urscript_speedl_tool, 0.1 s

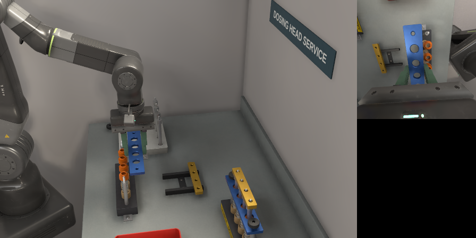R -132 668 958, 1 100 0, -99 1 -14, 37. Camera 809, -1 51 86, 100 2 0

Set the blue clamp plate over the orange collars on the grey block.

speedl(in_tool([0.000, 0.092, 0.000, 0.00, 0.00, 0.00]), a=5)
rq_move(192)
